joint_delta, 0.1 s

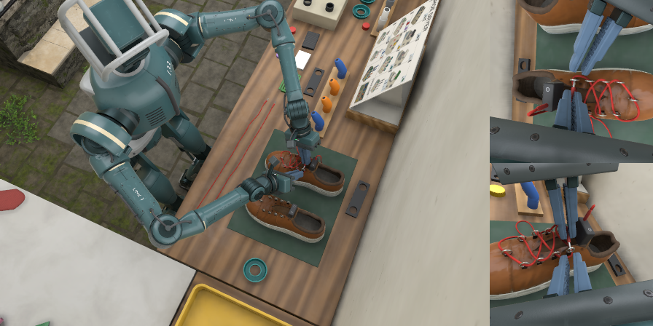R joints 73 28 -96 87 -123 15 -19, 575 44 106, 48 74 -47, 81 -18 55, 8. L joints 107 27 -128 88 -82 34 -43, 582 97 119, 37 -30 -88, -90 14 -42, 4. Torso joints 400. Base. Camera 676 -530 1392, -20 38 -90, 90 43 -2

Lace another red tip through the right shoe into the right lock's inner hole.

R585478390472715444399501 L491498511497489506507497 B500500500
